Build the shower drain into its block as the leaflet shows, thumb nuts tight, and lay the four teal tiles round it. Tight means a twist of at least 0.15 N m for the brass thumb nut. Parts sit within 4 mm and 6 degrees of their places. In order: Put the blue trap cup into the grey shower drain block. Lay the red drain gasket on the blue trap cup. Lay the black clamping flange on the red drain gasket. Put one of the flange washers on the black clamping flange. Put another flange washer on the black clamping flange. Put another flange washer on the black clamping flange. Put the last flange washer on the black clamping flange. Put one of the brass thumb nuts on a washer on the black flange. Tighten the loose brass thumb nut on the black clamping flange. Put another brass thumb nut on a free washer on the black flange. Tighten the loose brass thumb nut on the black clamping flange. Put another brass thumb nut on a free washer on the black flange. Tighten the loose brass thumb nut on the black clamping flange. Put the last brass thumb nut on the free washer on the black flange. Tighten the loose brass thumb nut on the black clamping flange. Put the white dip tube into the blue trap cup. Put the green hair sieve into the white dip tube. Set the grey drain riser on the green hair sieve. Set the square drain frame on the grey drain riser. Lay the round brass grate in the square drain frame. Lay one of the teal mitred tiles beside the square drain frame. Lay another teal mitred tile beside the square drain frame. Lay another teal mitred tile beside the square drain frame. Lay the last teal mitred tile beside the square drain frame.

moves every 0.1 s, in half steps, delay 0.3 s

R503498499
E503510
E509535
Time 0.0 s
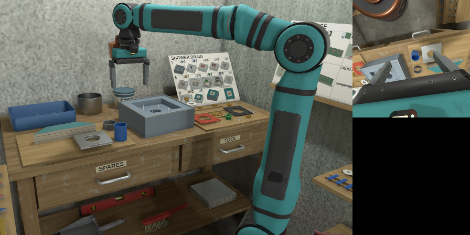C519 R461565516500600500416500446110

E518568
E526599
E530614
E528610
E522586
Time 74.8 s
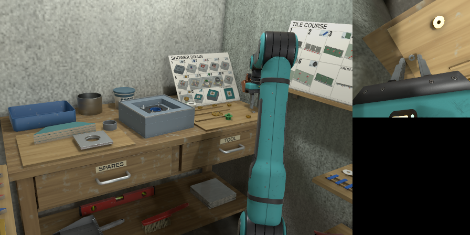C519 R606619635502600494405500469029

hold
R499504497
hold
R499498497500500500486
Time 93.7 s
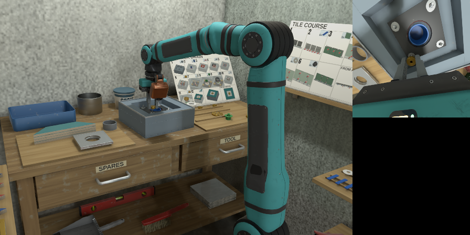C519 R477604573500600500592500538022

hold
hold
hold
R501500498500546500500
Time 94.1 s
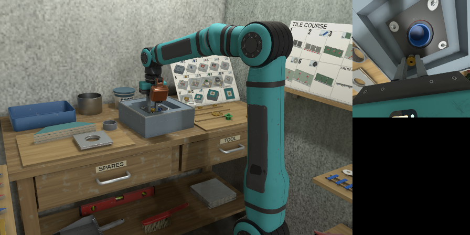C519 R477607573500600500592500538022

R503500499500590500500
R503500499500630500500
R502500498500646500500
R502500498500652500500
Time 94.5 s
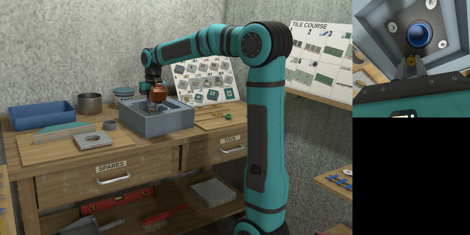C519 R477607573500600500598500522022

R502500498500652502500
R501500497501652502500
R502500499501654502500
R501500499500654500500
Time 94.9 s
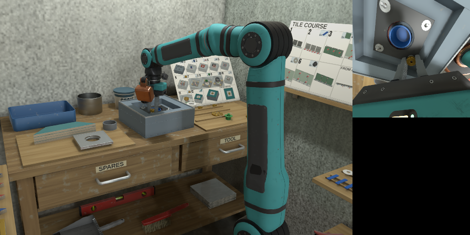C519 R478607573500600500585500447022

R501500498500654500500
R501500498502654501500
R500500498502654500500
R500500498502654500500
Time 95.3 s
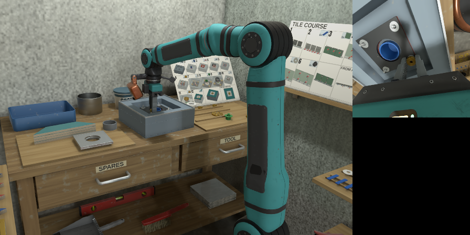C519 R478607572500600500520500402022

R500500498500654502500
R499500498501654502500
R499498498501654502500
R500498500500654500500
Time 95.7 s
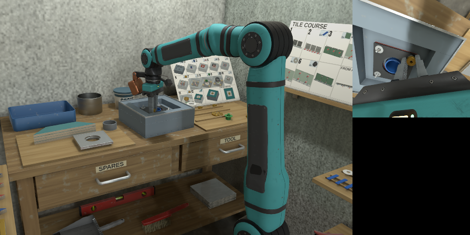C519 R478607572500600500442500419022

R500498500500654500500
R500498500500652500500
R500498500502652500500
R500498500500652500500
